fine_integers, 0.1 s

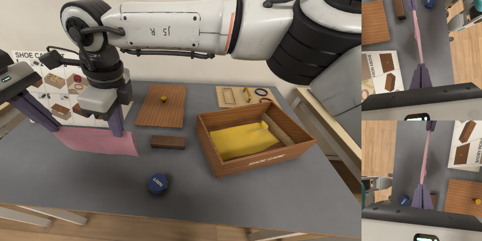R 404 177 165, 2 18 -98, 99 -10 0, 2. L 422 373 164, -2 -18 -98, -100 10 0, 2. Base. Head 0 46. Camera 150 0 472, 69 0 -72, 0 -100 0
40357,17715,16456,-22357,-20224,-2000,230,42235,37282,16407,20162,-22257,1799,236,0,0,0,-2,8041

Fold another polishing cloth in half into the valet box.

40821,15944,21332,-22243,-20378,-1953,318,42541,35549,21236,20309,-22138,1804,259,0,0,0,-4,8039
